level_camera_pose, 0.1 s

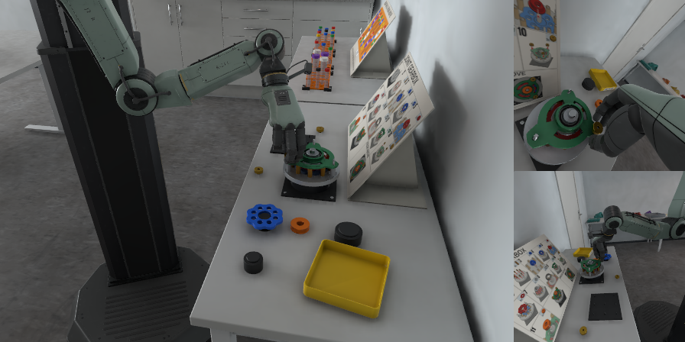R 74 492 846, 0 100 0, 21 0 -98, 28, tips 19 33 149, 31 80 150, 8 80 150, -13 48 79. Base. Camera 603, -1 54 84, 100 2 0
R518623461500600500521500402028t500500500i500500500m500500500r500500500 B500500500

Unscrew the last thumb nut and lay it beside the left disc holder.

R518623461500600500522500402020t501505500i500496500m500495500
